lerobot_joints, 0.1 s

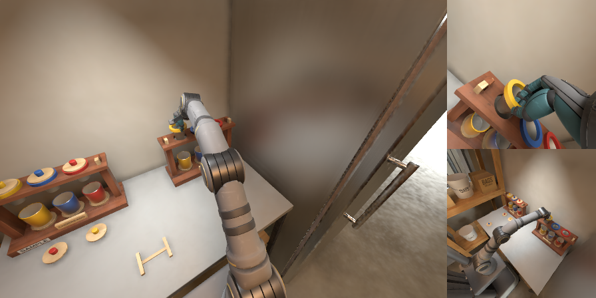R joints 11 38 -2 52 14 45 -18, 682 -88 297, 16 0 -99, 99 1 16, 6, tips 12 28 104, 19 46 105, 5 47 105. Torso joints 586. Base. Camera 12 112 710, 66 -42 -62, -54 -84 0
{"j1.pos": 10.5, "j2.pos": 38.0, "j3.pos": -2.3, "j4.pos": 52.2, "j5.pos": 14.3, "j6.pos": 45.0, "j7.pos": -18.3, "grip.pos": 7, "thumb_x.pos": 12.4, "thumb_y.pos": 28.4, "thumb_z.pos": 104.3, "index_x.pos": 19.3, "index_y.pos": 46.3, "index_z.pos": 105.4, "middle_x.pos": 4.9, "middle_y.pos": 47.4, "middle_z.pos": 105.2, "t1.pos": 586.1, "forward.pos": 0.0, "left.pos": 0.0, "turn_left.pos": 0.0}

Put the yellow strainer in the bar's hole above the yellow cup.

{"j1.pos": 10.9, "j2.pos": 36.9, "j3.pos": -1.6, "j4.pos": 58.3, "j5.pos": 14.9, "j6.pos": 40.1, "j7.pos": -19.8, "grip.pos": 0, "thumb_x.pos": 14.5, "thumb_y.pos": 43.3, "thumb_z.pos": 99.3, "index_x.pos": 17.7, "index_y.pos": 37.2, "index_z.pos": 101.6, "middle_x.pos": 4.5, "middle_y.pos": 41.0, "middle_z.pos": 102.2, "t1.pos": 586.1, "forward.pos": -0.1, "left.pos": 0.0, "turn_left.pos": 0.0}
